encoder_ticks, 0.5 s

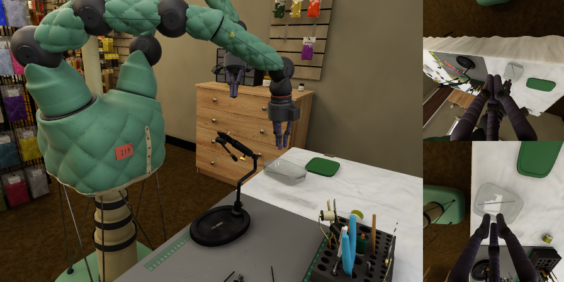R joints -41 73 18 40 -16 55 99, 542 311 115, 8 11 -99, 75 65 13, 14. L joints 36 -14 26 121 18 39 -30, 344 314 256, 25 -38 -89, -32 83 -45, 2. Torso joints 245. Camera 841 -501 419, -55 76 -34, 80 59 3
1584,2883,2255,2508,1861,2671,3177,14,2460,1886,2341,3425,2254,2487,1708,2,245

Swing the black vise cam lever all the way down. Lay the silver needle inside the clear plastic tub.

1579,2858,2253,2520,1866,2690,3176,14,2460,1887,2341,3425,2254,2487,1709,0,245
